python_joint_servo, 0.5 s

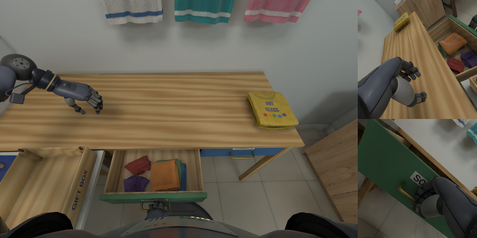R joints -3 6 -100 86 -67 -87 99, 168 102 672, 43 7 -90, 89 15 44, 2, tips 16 41 124, 21 59 124, 4 57 125, -12 56 122, -28 58 109. L joints 57 70 -57 90 114 -78 -69, 483 350 953, -1 0 -100, -12 99 0, 40, tips 15 -19 124, 21 -74 125, 4 -74 125, -12 -75 122, -27 -77 109. Torso joints 701. Base. Head 0 54. Camera 123 1 1403, 58 0 -81, 0 -100 0
right.servo_j([-0.050, 0.103, -1.743, 1.499, -1.168, -1.515, 1.725])
right.gripper.move(0.002)
right.move_thumb(0.016, 0.041, 0.124)
right.move_index(0.021, 0.059, 0.124)
right.move_middle(0.004, 0.057, 0.125)
right.move_ring(-0.012, 0.056, 0.122)
right.move_little(-0.028, 0.058, 0.109)
left.servo_j([0.997, 1.217, -0.991, 1.578, 1.983, -1.356, -1.202])
left.gripper.move(0.040)
left.move_thumb(0.015, -0.019, 0.124)
left.move_index(0.021, -0.074, 0.125)
left.move_middle(0.004, -0.074, 0.125)
left.move_ring(-0.012, -0.075, 0.122)
left.move_little(-0.027, -0.077, 0.109)
torso.move(0.701)
base.move(0.000, 0.000, 0.000)
head.move(0.001, 0.949)

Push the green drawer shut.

right.servo_j([0.002, 0.102, -1.709, 1.481, -1.184, -1.481, 1.739])
right.gripper.move(0.000)
right.move_thumb(0.018, 0.066, 0.111)
right.move_index(0.020, 0.048, 0.120)
right.move_middle(0.005, 0.052, 0.121)
right.move_ring(-0.012, 0.052, 0.120)
left.servo_j([0.996, 1.217, -0.991, 1.578, 1.982, -1.355, -1.203])
left.move_index(0.021, -0.074, 0.126)
left.move_middle(0.004, -0.075, 0.125)
left.move_little(-0.027, -0.076, 0.109)
